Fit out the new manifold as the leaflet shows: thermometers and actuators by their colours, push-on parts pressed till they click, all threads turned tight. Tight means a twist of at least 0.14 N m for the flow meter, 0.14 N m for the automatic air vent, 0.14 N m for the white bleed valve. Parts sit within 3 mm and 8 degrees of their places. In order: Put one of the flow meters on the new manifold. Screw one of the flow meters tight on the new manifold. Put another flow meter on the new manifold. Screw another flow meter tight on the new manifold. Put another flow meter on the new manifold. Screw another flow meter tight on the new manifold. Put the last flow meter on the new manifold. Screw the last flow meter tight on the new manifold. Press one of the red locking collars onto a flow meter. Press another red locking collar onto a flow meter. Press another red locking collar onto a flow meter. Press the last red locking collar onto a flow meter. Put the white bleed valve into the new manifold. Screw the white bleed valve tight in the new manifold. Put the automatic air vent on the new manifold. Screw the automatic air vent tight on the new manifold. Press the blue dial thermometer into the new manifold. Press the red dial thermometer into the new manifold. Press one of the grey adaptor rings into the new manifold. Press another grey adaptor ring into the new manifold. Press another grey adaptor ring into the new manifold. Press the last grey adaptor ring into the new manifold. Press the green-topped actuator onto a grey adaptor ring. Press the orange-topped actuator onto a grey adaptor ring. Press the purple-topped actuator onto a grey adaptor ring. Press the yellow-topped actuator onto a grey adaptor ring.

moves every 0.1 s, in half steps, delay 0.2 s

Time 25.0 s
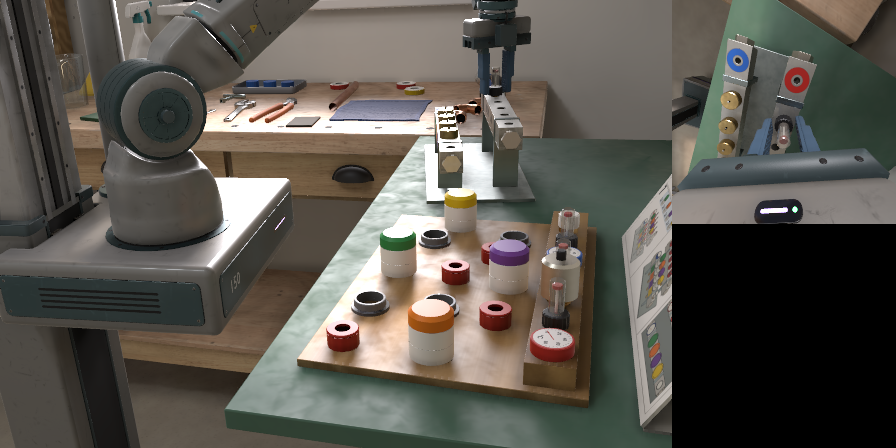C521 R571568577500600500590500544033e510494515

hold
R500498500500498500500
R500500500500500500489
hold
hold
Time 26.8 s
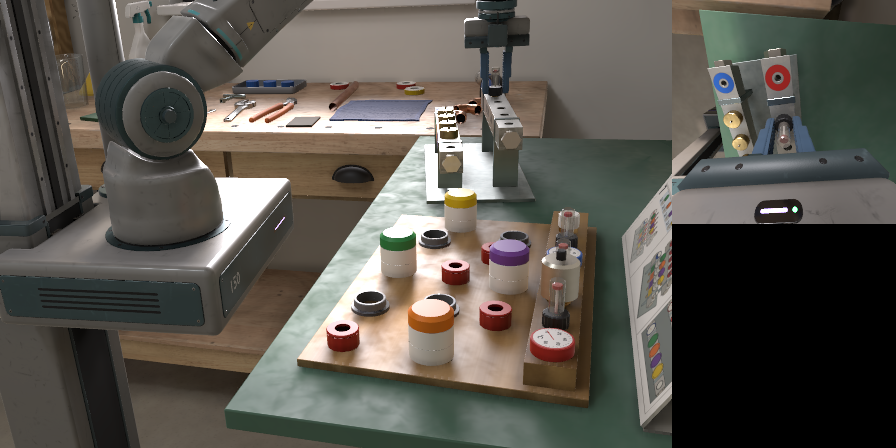C521 R571568577501600500594499466024e506493519

R502500501502616501500
R502502501502616501500
R502502501500616500500
R502502501500614500500
R502502501500614500500
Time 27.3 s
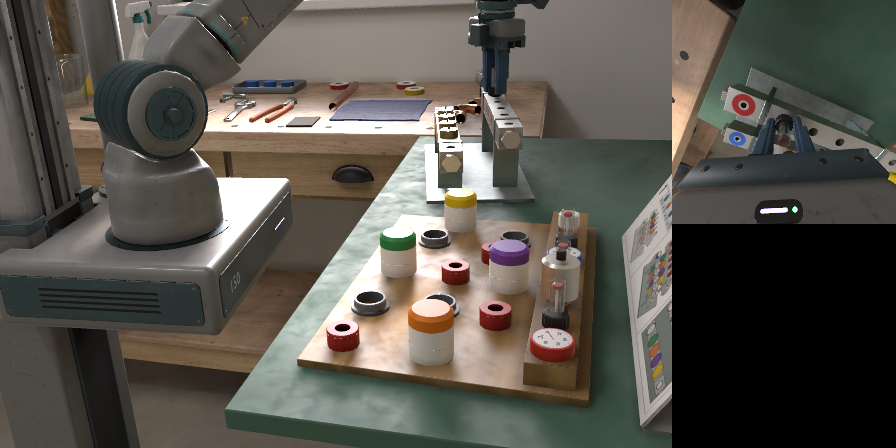C521 R571568577500600499519499402024e503493524

R502502501500616500500
R502502501500616500500
R500502500500616500500
R500502500500616500500
R500502500500616500500
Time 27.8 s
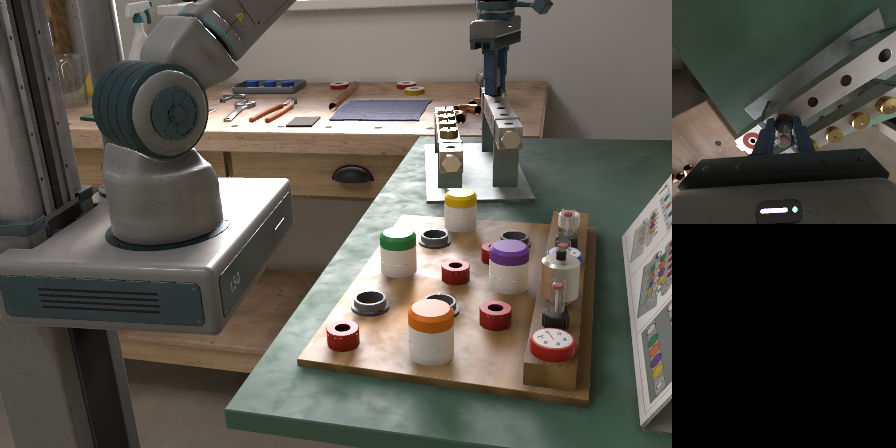C521 R571568577500600499425500433024e500494528

R501502498500612500500
R501502498500592500500
R501502498500566500510
R501502498500534500508
R500500500500504500500
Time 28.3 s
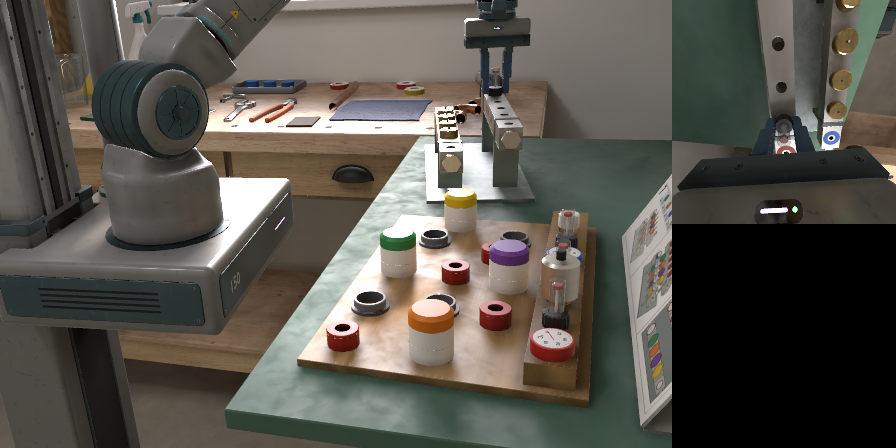C521 R571568577500600500402500520027e497495531

R498500499500474500500
R500500500500450500500
R500500500501420498500
R500498500501398498500
R499498497500388500500
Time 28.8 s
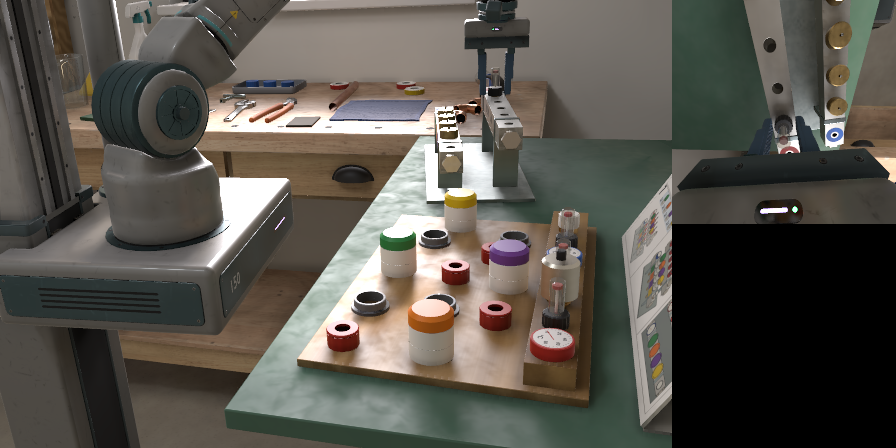C521 R571569577500600500400500505032e498494530

R501498498500386500500
R500500500500386500500e509498488
R500498500500386500500
R500500500500386500500
R501500498500386500500
